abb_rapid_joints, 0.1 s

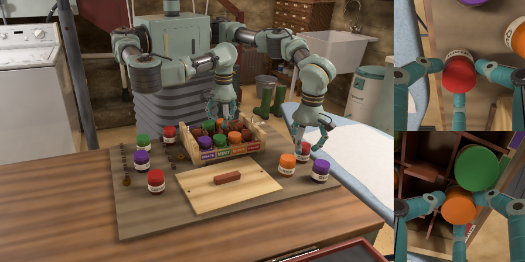R joints 86 15 -88 114 -132 114 84, 400 -6 78, 2 -1 -100, -92 40 -2, 40, tips 0 -29 146, 24 13 146, -24 13 145. L joints 93 7 -105 38 -108 101 -74, 664 119 69, -1 1 -100, 28 -96 -1, 48, tips 0 31 146, 28 -16 147, -28 -16 146. Torso joints 382. Base. Camera 1157 -578 549, -75 46 -47, 53 85 -1
T_ROB_R: MoveAbsJ [86.4,15.1,-87.6,113.7,-131.6,114.2,84.3], vmax, fine, tool0;
T_ROB_R: g_MoveTo 39.6;
T_ROB_R: Set_thumb [0.0,-28.8,145.7];
T_ROB_R: Set_index [23.8,13.3,145.6];
T_ROB_R: Set_middle [-23.8,13.4,145.4];
T_ROB_L: MoveAbsJ [92.6,6.8,-104.9,38.2,-108.2,100.5,-74.5], vmax, fine, tool0;
T_ROB_L: g_MoveTo 47.7;
T_ROB_L: Set_thumb [0.0,31.2,146.5];
T_ROB_L: Set_index [28.0,-15.9,146.5];
T_ROB_L: Set_middle [-27.9,-16.1,146.5];
Set_torso [382.5];
Set_base [0.0,0.0,0.0];

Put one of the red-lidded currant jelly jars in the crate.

T_ROB_R: MoveAbsJ [86.6,15.1,-87.4,113.6,-131.4,114.4,84.5], vmax, fine, tool0;
T_ROB_R: g_MoveTo 42.4;
T_ROB_R: Set_thumb [0.0,-30.8,145.7];
T_ROB_R: Set_index [25.8,14.3,145.5];
T_ROB_R: Set_middle [-25.8,14.4,145.4];
T_ROB_L: MoveAbsJ [92.7,7.3,-104.8,39.4,-108.4,99.8,-73.9], vmax, fine, tool0;
T_ROB_L: g_MoveTo 42.8;
T_ROB_L: Set_thumb [0.0,29.2,146.5];
T_ROB_L: Set_index [26.0,-14.9,146.5];
T_ROB_L: Set_middle [-25.9,-15.1,146.5];
Set_base [0.0,0.1,0.0];
